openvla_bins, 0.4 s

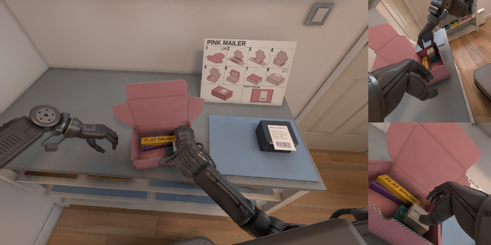R -19 68 628, -9 34 93, -12 -94 33, 39, tips 12 12 105, 18 64 105, 3 64 105, -11 65 102, -23 66 92. L -267 91 593, 18 72 67, -93 35 -13, 25, tips 12 -21 105, 17 -58 105, 3 -59 105, -10 -59 102, -24 -61 91. Base. Head -11 50. Camera 623, 0 -64 -77

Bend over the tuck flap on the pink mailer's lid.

152 93 105 151 95 162 89 128 129 128 128 127 128 128 128 128 128 128 128 128 128 128 151 124 131 177 120 156 80 128 128 128 128 128 128 128 128 128 128 128 128 128 128 128 128 128 128 128 128
